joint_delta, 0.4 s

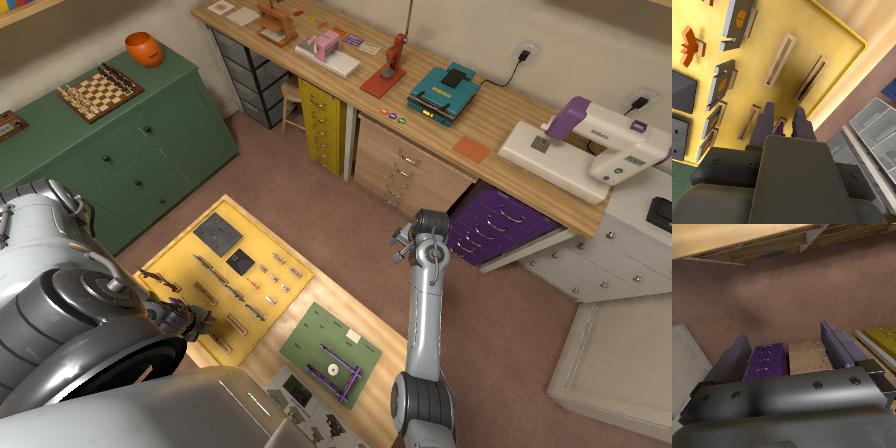R joints 26 -13 -24 68 -1 -97 28, 531 11 311, 0 0 -100, 0 100 0, 94. L joints 3 74 -109 108 18 -33 14, -39 394 149, 0 0 -100, -95 -32 0, 28. Torso joints 724. Base. Head 39 66. Camera 206 37 1054, 32 26 -91, 63 -78 0

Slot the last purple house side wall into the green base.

L474534480377529654394500 B500500500
